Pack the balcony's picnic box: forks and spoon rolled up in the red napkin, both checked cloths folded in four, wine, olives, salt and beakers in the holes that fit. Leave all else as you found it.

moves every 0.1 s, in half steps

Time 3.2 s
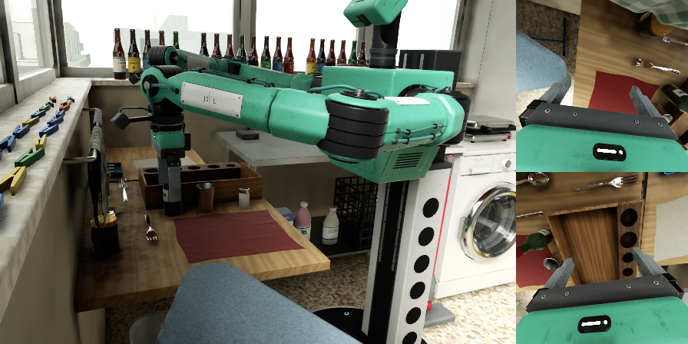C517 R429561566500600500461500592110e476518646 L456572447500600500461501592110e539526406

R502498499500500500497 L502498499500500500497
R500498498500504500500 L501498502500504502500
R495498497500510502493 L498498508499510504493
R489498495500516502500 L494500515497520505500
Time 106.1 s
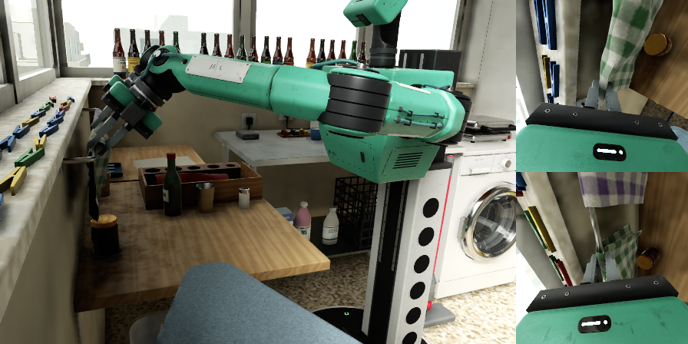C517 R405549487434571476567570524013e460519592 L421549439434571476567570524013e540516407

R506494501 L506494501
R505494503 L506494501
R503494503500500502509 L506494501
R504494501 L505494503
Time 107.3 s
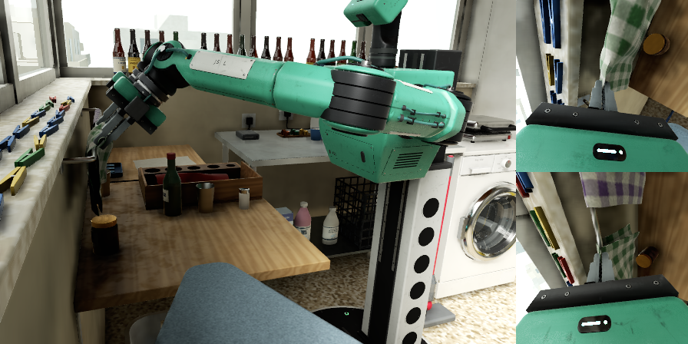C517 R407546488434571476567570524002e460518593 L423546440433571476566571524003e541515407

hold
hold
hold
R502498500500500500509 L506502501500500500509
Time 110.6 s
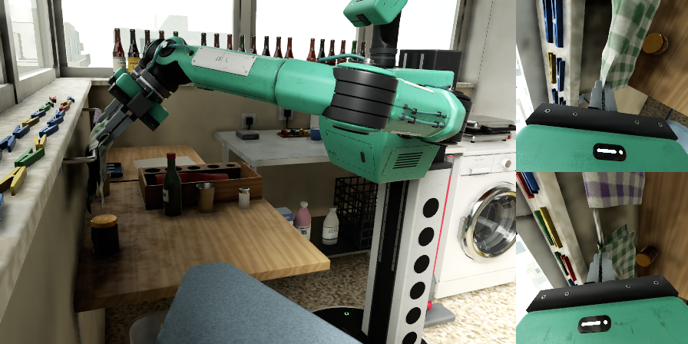C517 R408544489434571476567570524003e461516593 L425544440434571476567570524003e542514406

R521454509501500496500 L523450507501500496500
R522450509502500490500 L525448506502500490500
R522444509506500485500 L525444508505500487500
R522442509506500483500 L524440510506500483500e494462519
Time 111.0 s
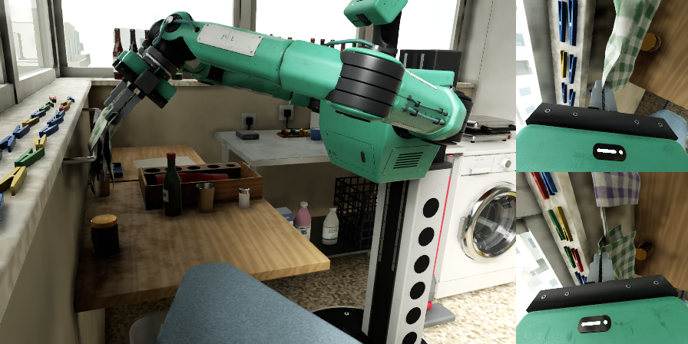C517 R412534491438575478571566526003e462511593 L430534442438575478571566526003e543509407

R522436509506500483500 L524436510506500483500e493460521
R524436512506500485500 L526434510506500485500e495464519
R528432511 L528434511504500491500e501466515
R531432509 L530432511e504468511
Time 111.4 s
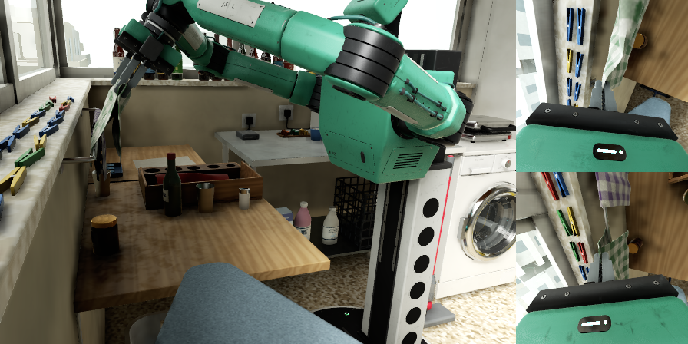C517 R416520492446582481577557528003e464503590 L434520443446582481577557528003e543500410

R534438512 L535440510
R536450514 L536452512
R542470516 L542468514
R545484517 L545482517
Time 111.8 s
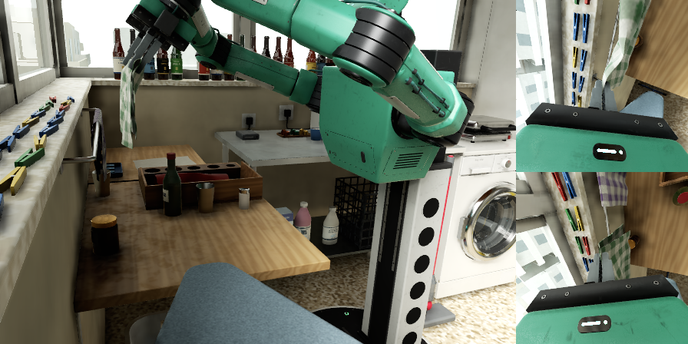C517 R424510495446582481577558528003e465498592 L442510446446582481577557528003e546496409

R542492516 L542492516
R534494512 L534494512
R521496507 L521498507
hold
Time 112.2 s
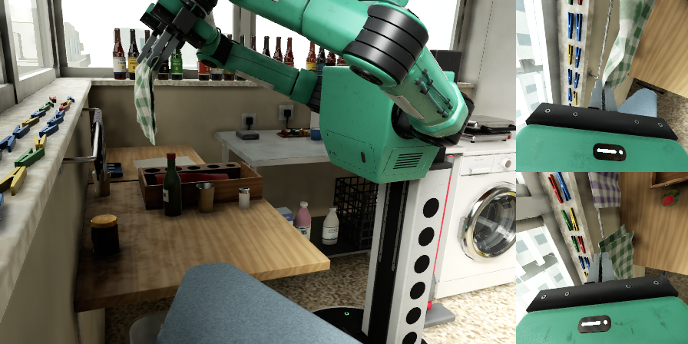C517 R430509497446582481577558528003e466497595 L448509448446582481577557528003e549495407

hold
hold
hold
R503498503
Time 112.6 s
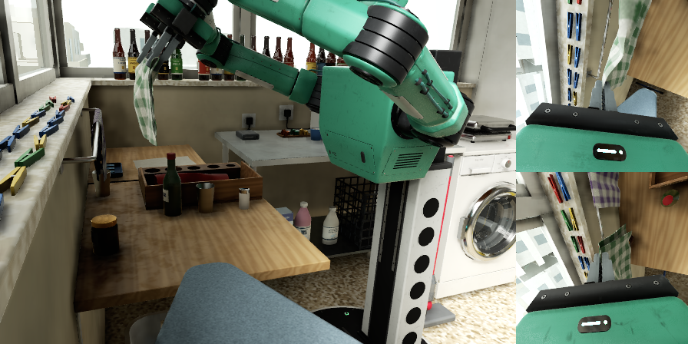C517 R430509497446582481577557528003e466497595 L448510448446582481577557528003e549495407

hold
hold
hold
hold
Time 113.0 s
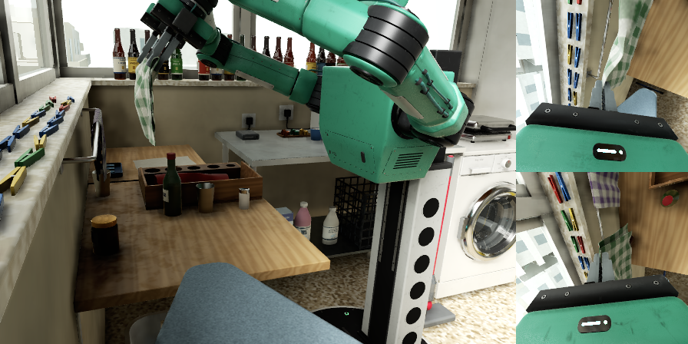C517 R430509498446582481577558528003e466497595 L448510448446582481577557528003e549495407

hold
hold
hold
hold
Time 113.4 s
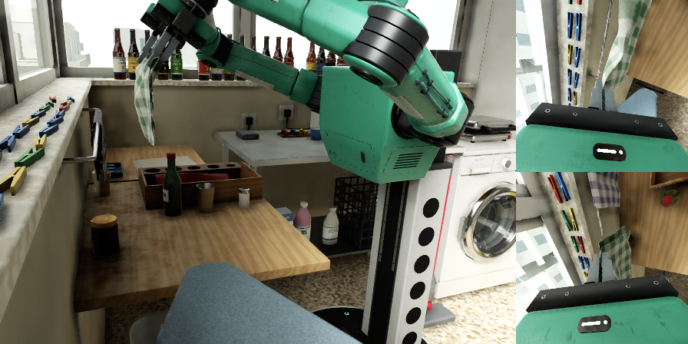C517 R430509498446582481577557528003e466497595 L448510448446582481577557528003e549495407

hold
hold
hold
hold
hold
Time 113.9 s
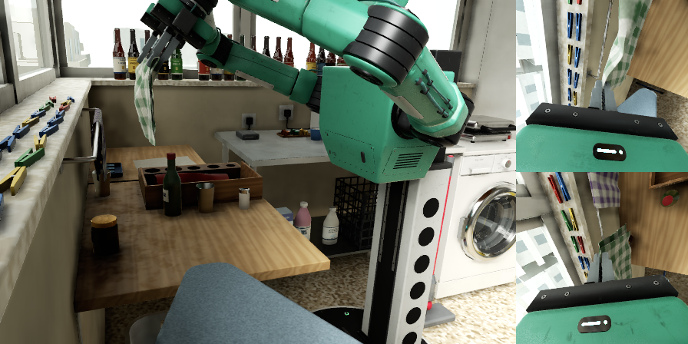C517 R430509497446582481577558528003e466497595 L448510448446582481577557528003e549495407

R507516497500498498500 L507516497
R510538492 L512538493
R513564487500500498500 L516564485500500498500e512532476
R518582484 L519580482501500496500e517538471
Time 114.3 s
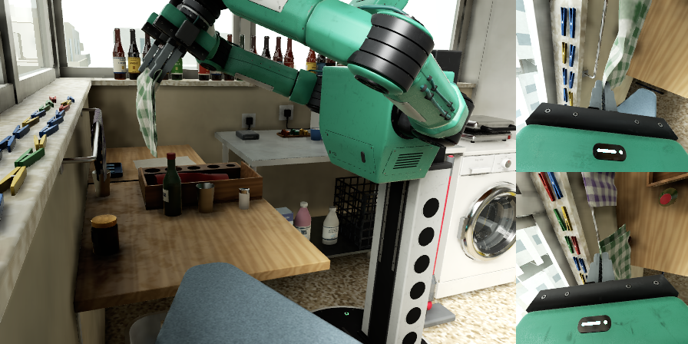C517 R432517496447582481577557528003e464501595 L450517447446582481577557528003e551499404

R522590485501500496500 L521590482501500496500e517542471
R522590487501500496500 L523592483501500496500e517546471
R520590486 L522592485e518544473
R520594484500500498500e492538492 L522592485500500498500
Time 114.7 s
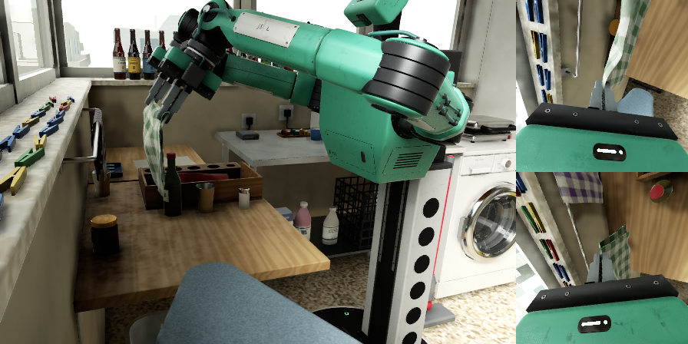C517 R436536493448584481579555529003e462509594 L454536443448584481578555529003e555508397

R521596482e493538488 L522594485
R522594485e492546482 L520594484
R522594487e492552482 L522594487
R521590488500500500500e494546488 L521590488
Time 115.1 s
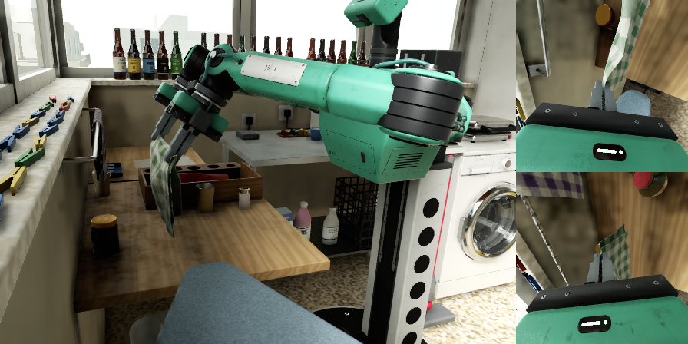C517 R440556489449584481579554529003e460518592 L458557439449584482579555529003e560517392

R520582494500500502500 L520580494
R518572500 L519572498500500502500
R520562503499500504500 L519562505
R523558505499500504500 L523558505499500504500
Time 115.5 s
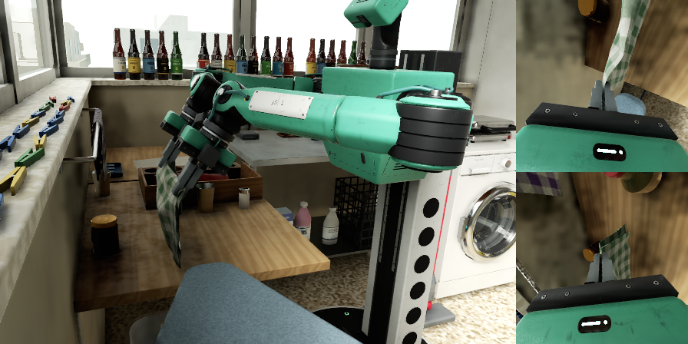C517 R444573488448583481578555529003e460526591 L462573438448583482578555528003e563525390

R527552508499500506500 L527552508497500505500
R528548511497500505500 L531548509497500505500
R534546514497500505500 L536546512499500506500
R540544515499502506500e498518501 L540544515499498506500e516520491
